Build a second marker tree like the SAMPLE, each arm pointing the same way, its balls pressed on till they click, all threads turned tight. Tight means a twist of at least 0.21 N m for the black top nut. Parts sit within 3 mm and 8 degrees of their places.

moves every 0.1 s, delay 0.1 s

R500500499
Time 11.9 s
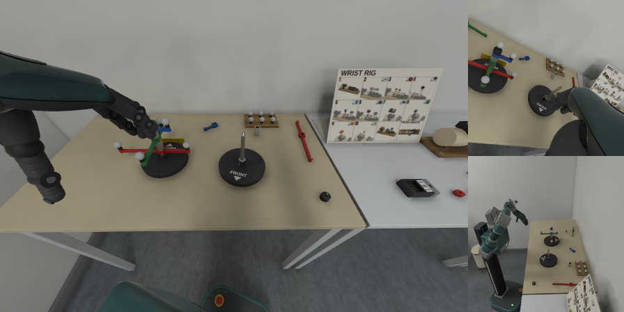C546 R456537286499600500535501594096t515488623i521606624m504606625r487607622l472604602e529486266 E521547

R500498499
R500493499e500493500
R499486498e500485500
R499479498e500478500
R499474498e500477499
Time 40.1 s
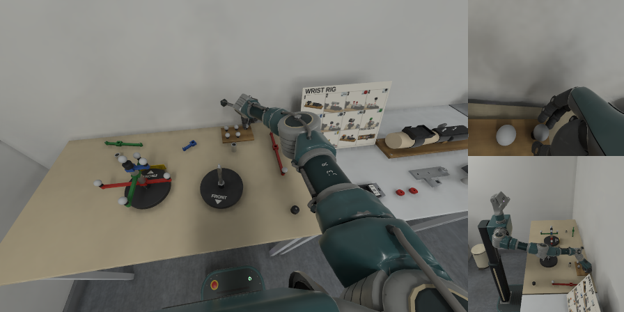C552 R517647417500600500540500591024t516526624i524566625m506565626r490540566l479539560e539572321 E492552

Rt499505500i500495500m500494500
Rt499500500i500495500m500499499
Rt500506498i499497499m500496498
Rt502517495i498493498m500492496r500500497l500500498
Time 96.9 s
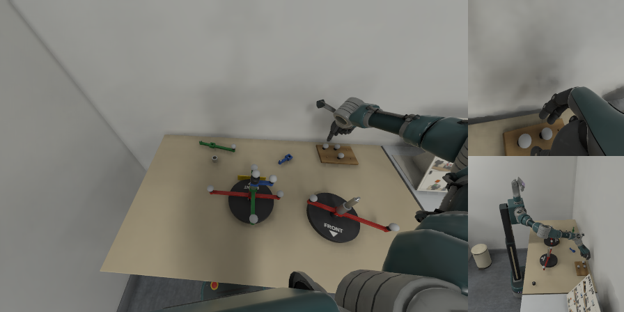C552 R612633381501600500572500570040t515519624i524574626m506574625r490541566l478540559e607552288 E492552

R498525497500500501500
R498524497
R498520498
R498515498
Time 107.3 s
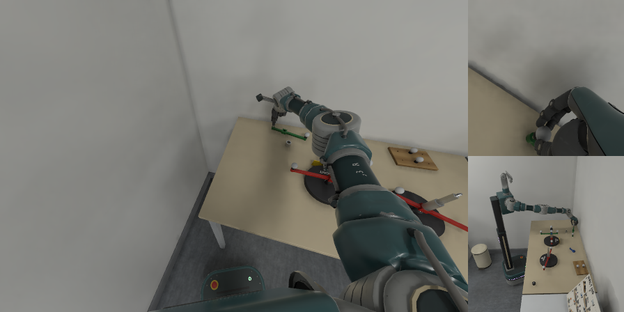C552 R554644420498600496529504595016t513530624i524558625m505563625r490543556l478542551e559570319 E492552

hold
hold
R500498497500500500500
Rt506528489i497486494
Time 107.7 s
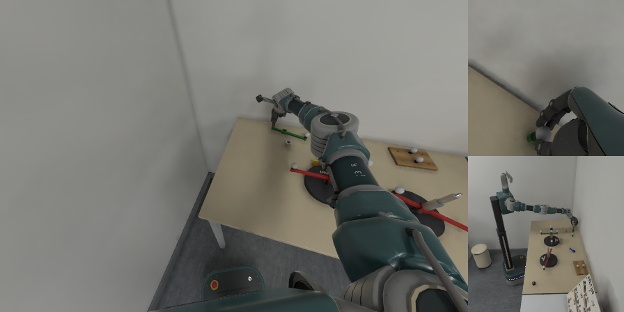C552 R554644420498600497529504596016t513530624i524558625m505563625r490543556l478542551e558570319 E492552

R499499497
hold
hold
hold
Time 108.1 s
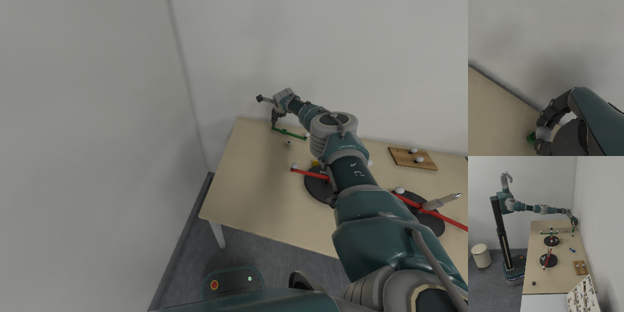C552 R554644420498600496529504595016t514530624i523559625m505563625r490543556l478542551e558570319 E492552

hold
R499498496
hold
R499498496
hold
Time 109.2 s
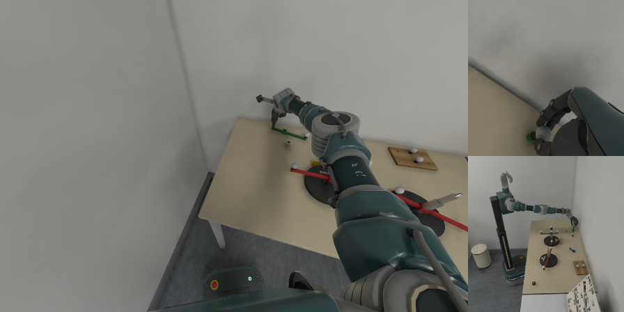C552 R554645420498600496529504596016t514530624i523559625m505563625r490543556l478542551e559570319 E492552

R499503497
R499503497
hold
hold
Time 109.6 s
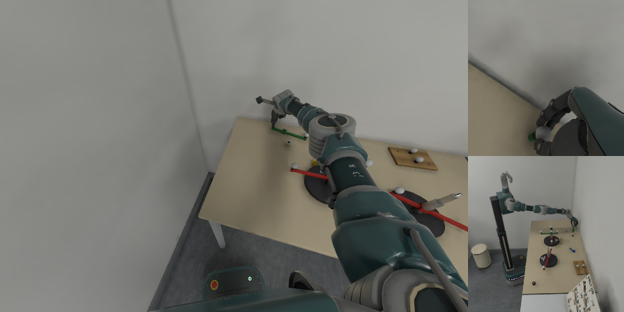C552 R554646420498600496529504595016t514530624i523559625m505563625r490543556l478542551e557571319 E492552

hold
R499499496
R499501497
R499503497
R499505497
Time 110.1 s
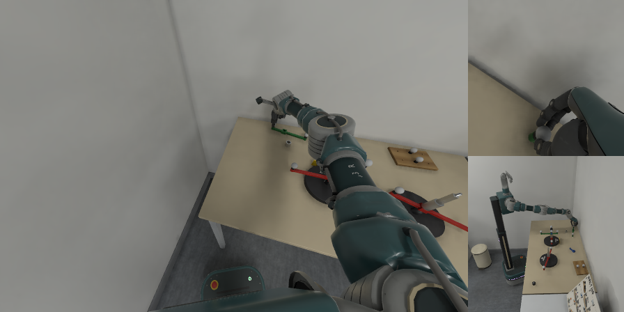C552 R554647420498600497529504595016t514530624i523559625m505563625r490543556l478542551e557572319 E492552

R499508496
R499509496
R499511496
R499512496
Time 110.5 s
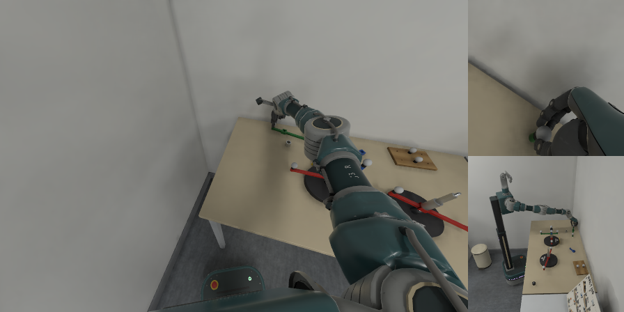C552 R554647421498600497529503596016t514530624i523559625m505562625r490543556l478542551e555573320 E492552

R499499499500500500500
R499499498t504529489i498487495
hold
R499500496500500500500
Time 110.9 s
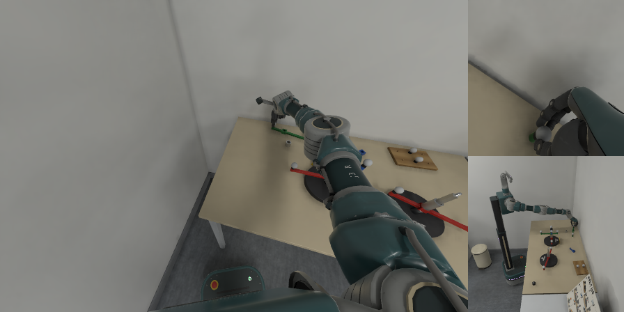C552 R554647421498600497529503596016t514530624i524558625m505562625r490543556l478542551e555573319 E492552

hold
hold
R499499495
hold
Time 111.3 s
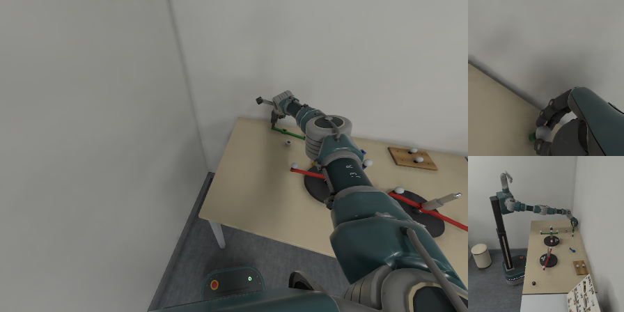C552 R554647421498600497529504595016t514530624i524559625m505562625r490543556l478542551e556573319 E492552

hold
R499499497
hold
hold
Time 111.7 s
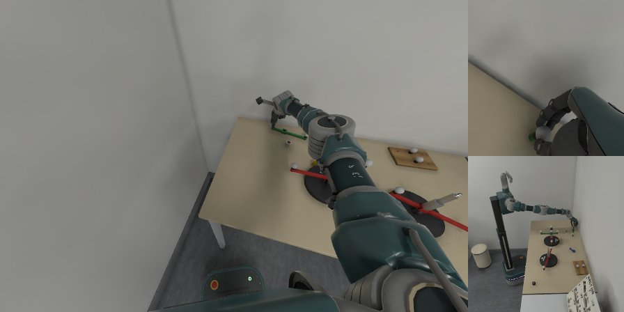C552 R554647420498600497529504596016t514530624i524559625m505562625r490543556l478542551e557572319 E492552

Rt503522493i498490496m500489495
Rt501507498i499497499m500496499
R499498497t500499500i500501500m500501500
Rt500499500i500501500m500501500
R499498497500500500500t500499500i500502500m500502500
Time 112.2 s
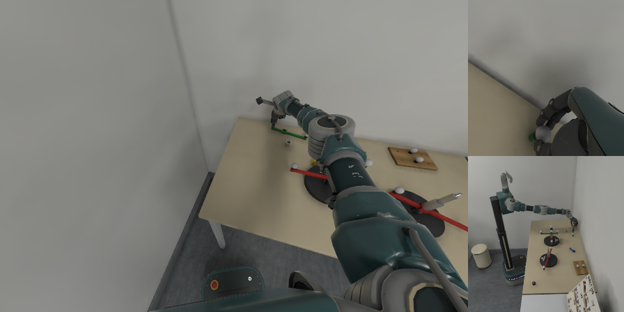C552 R554647420498600497529504596019t514528624i525560625m505564626r490543556l478542551e557572319 E492552

Rt500498500i500502500m500502500
Rt500495500i500507500m500505500r500499501l500499501
Rt501490500i499513500m500510500r500497503l500500503
Rt501492500i499512500m501509500r500498506l500499504
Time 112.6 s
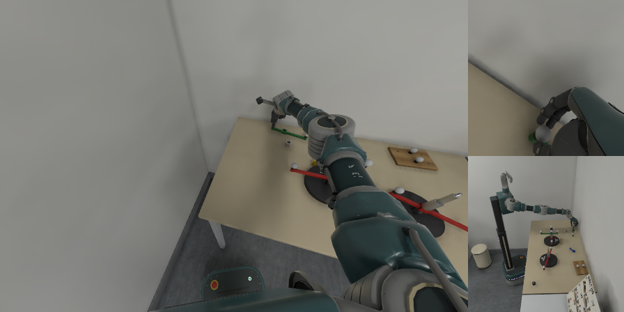C552 R554647420498600497529504596027t513524624i525565625m505568626r490542557l478541552e557572319 E492552

Rr500500505l501497504
Rt501499500r500500503l501498504
Rr500500502l501499504
Rr500500502
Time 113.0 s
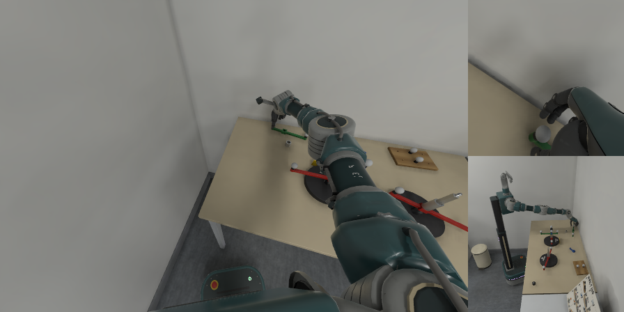C552 R554647420498600497529504596042t515518624i524575625m506576626r490540562l479539557e557572319 E492552

Rr500500502
Rr500500502l500500501
Rr500500502
R499497497
R499489496
R500479495
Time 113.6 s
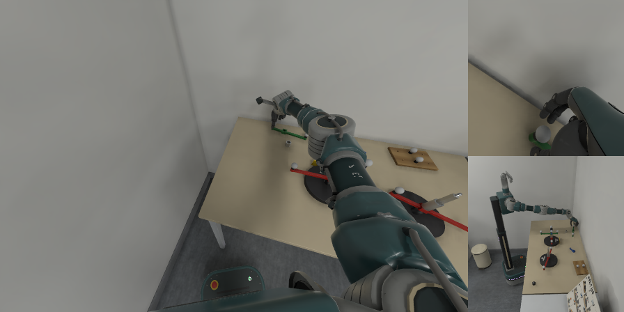C552 R554647420498600497529504596042t515518624i524575625m506576626r490540566l479539560e557572319 E492552

R502472486500501500500
R503471476500502500500
R506476462500503499500
R509482452501505499500e551475477
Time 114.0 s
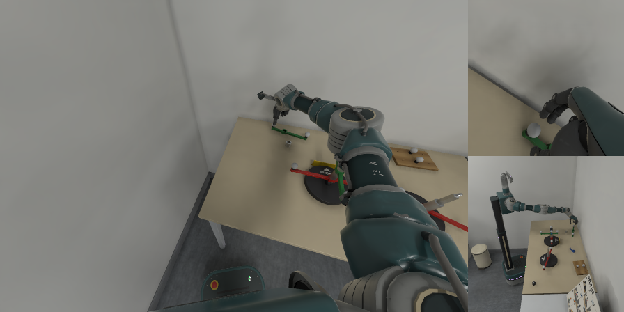C552 R555638416498600497531504595042t515518624i524575625m506576626r490540566l479539560e570564316 E492552

R517488460501508499500e539482479
R526491480501511499500e520490488
R527499505500510499500
R522507523500507499500
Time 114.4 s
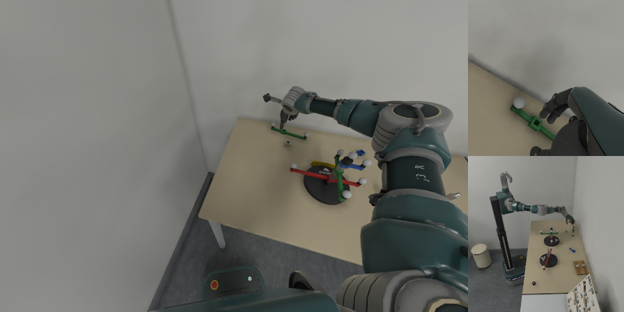C552 R561632403499600499540501592042t515518624i524575625m506576626r490540566l479539560e585556309 E492552

R513513525500504500500
R507515517
R502511506
hold
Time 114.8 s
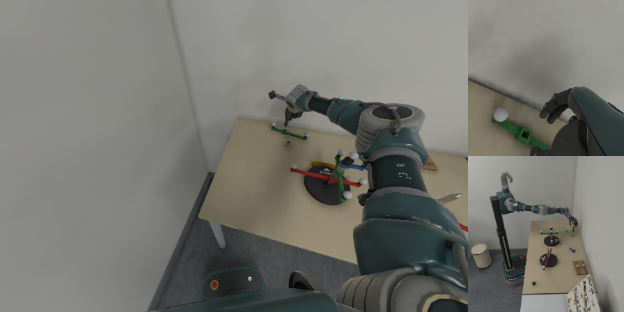C552 R568637411499600499547501588042t515518624i524575625m506576626r490540566l479539560e579561312 E492552

R500500498
hold
hold
hold
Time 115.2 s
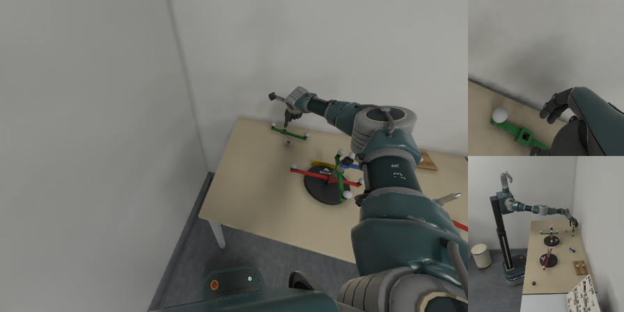C552 R569638411500600499547501588042t515518624i524575625m506576626r490540566l479539560e578562313 E492552

hold
R498499499
hold
hold
R499499499
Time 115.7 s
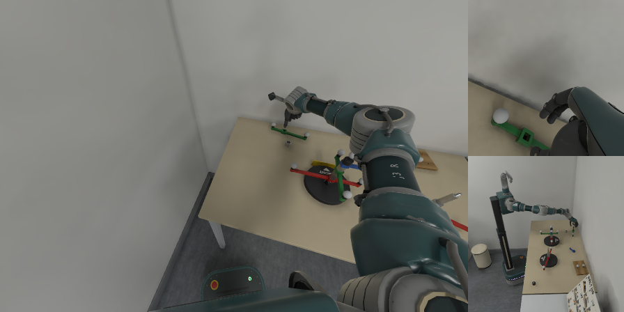C552 R568638412500600499546501589042t515518624i524575625m506576626r490540566l479539560e577562313 E492552

hold
hold
R500506499
R500514499501499499500
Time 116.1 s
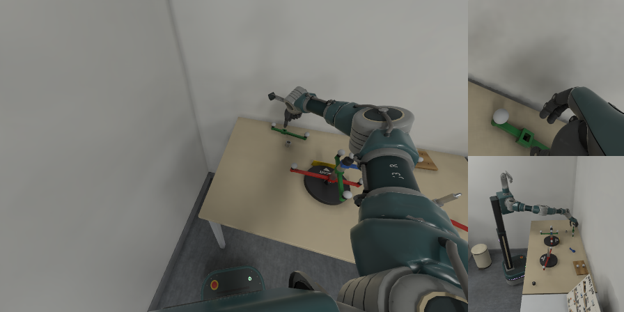C552 R568638412500600499547501589042t515518624i524575625m506576626r490540566l479539560e577562313 E492552

R500523499
R499526500501499500500
R499524500
R499520499
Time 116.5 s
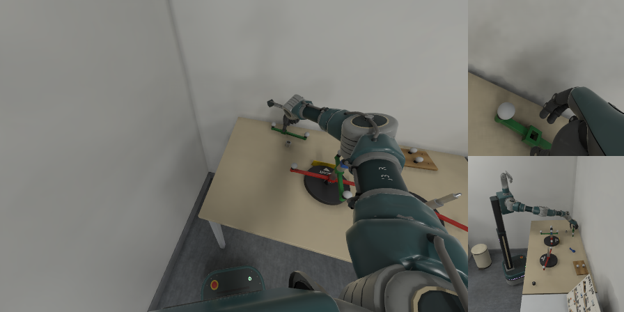C552 R569648413500600500545500589042t515518624i524575625m506576626r490540566l479539560e574567314 E492552

R499515498
R499510497
hold
R499500498
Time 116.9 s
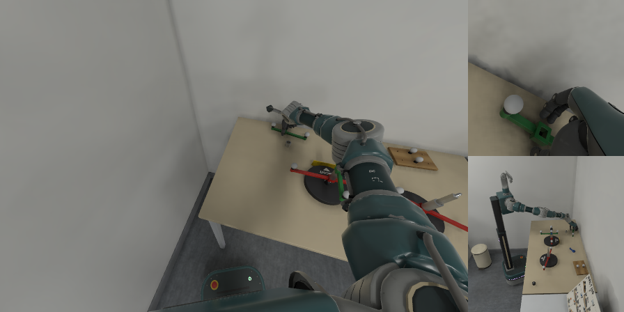C552 R569654413500600500545500589042t515518624i524575625m506576626r490540566l479539560e571572314 E492552

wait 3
Rt500505500i500495500m500494499
hold
Rt500505500i500495500m500494500
Rt500504500i500495500m500495500
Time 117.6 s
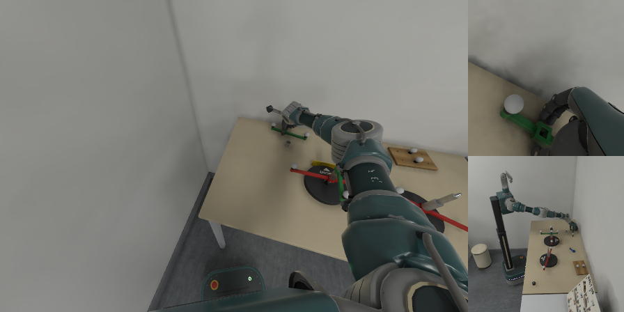C552 R569654413500600500545500589035t515522624i524571625m506571625r490540566l479539560e571572314 E492552

Rt500504500i500495500m500495500
Rt500504500i500495500m500495500
Rt500504500i500495500m500495500
Rt500499500i500495500m500501500
